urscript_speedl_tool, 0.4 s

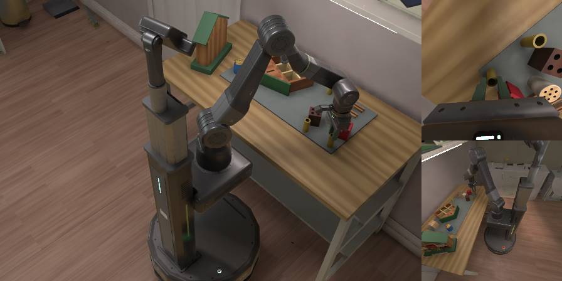R 485 1311 1184, 0 100 1, -14 -1 99, 24. Base. Camera 1387, 0 75 66, 100 0 0

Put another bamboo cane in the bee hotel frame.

speedl(in_tool([0.002, 0.026, -0.141, 0.01, -0.01, 0.08]), a=5)
rq_move(213)
set_base([0.000, 0.000, 0.000])
